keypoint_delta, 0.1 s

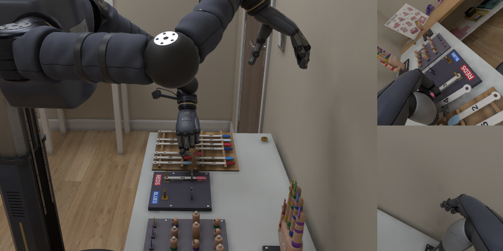R 214 274 889, 0 100 0, 100 0 -6, 96, tips 15 -12 123, 21 106 124, 4 106 125, -13 107 122, -28 104 102. L -15 631 1061, 2 100 -8, 1 8 100, 3, tips 15 -33 124, 16 -57 125, 7 -44 72, -10 -40 64, -22 -40 57. Camera 699, 0 45 89, 100 0 0

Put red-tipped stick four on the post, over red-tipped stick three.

R500500500500500500500500500 L505502455503499493503500502t500497500i500502499m500500500r500500500l500500500
